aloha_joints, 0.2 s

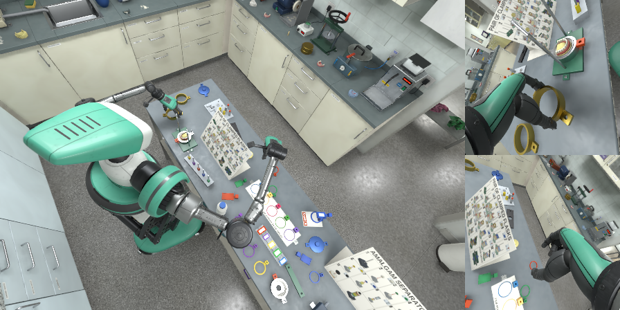R joints 42 84 -19 102 94 -74 -7, 467 -402 323, 0 1 -100, 92 39 0, 36, tips 15 12 125, 15 81 126, 6 44 74, -10 40 66, -21 39 59. L joints 31 56 -35 97 87 -63 -60, 480 247 74, 14 4 -99, -26 97 0, 80, tips 15 4 125, 23 -94 128, 6 -90 125, -10 -42 57, -22 -41 52. Torso joints 331. Base. Camera -76 -483 1214, 42 19 -88, 58 -81 10
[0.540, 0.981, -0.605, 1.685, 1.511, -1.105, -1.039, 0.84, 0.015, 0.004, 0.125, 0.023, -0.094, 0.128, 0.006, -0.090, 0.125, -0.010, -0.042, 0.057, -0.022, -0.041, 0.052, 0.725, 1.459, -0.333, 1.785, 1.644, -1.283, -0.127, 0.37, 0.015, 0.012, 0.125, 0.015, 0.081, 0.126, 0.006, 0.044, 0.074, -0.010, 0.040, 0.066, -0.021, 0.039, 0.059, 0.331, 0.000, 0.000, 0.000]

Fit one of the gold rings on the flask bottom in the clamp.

[0.564, 0.998, -0.589, 1.715, 1.525, -1.140, -1.005, 0.68, 0.015, -0.016, 0.128, 0.023, -0.091, 0.128, 0.006, -0.077, 0.124, -0.011, -0.042, 0.056, -0.021, -0.041, 0.052, 0.725, 1.458, -0.334, 1.784, 1.643, -1.284, -0.127, 0.37, 0.015, 0.012, 0.125, 0.015, 0.081, 0.126, 0.006, 0.043, 0.075, -0.010, 0.040, 0.066, -0.021, 0.039, 0.059, 0.331, 0.000, 0.000, 0.000]
